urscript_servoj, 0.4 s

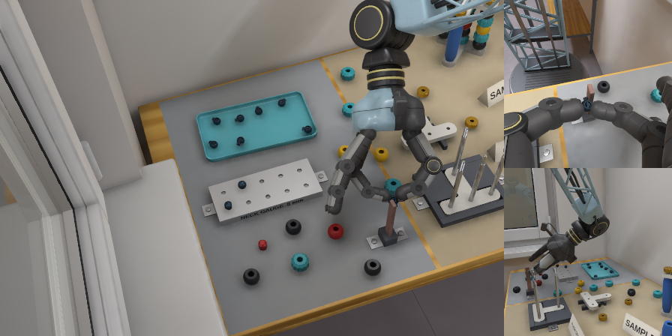R joints 24 62 54 101 -14 83 -41, 502 189 871, -79 16 -59, 19 98 0, 7, tips 0 -17 159, 30 94 177, 0 13 161, -30 95 176. Torso joints 447. Base. Camera -47 462 1715, 62 -6 -78, -19 -98 -8
servoj([0.4233, 1.0863, 0.9342, 1.7572, -0.2385, 1.4452, -0.7199])
rq_move(243)
set_thumb([0.000, -0.017, 0.159])
set_index([0.030, 0.094, 0.177])
set_middle([0.000, 0.013, 0.161])
set_ring([-0.030, 0.095, 0.176])
set_torso([0.447])
set_base([0.000, 0.000, 0.0000])

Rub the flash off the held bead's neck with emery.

servoj([0.4208, 1.0841, 0.9341, 1.7616, -0.2343, 1.4431, -0.7182])
rq_move(255)
set_thumb([0.000, -0.007, 0.152])
set_middle([0.000, -0.002, 0.152])
set_base([0.000, 0.000, -0.0001])
